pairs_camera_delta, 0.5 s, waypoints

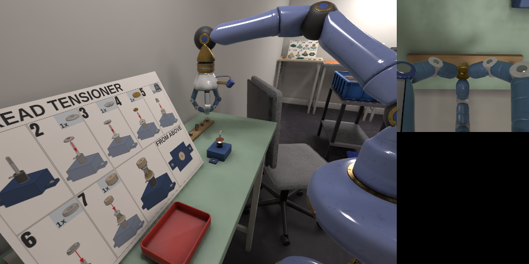R 29 -73 755, 2 90 43, -83 25 -49, 15, tips 0 -16 132, 14 8 132, -13 7 132. Base. Camera 357, -1 -90 -44

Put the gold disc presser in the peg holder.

position x=-14 y=+11 z=+68 rotation rx=+0.7 ry=-0.1 rz=+0.3 grip=-15 thumb thumb_x=+0 thumb_y=+4 thumb_z=-3 index index_x=-6 index_y=-3 index_z=-4 middle middle_x=+6 middle_y=-3 middle_z=-4 | base forward=+0 left=+0 turn_left=+0.0
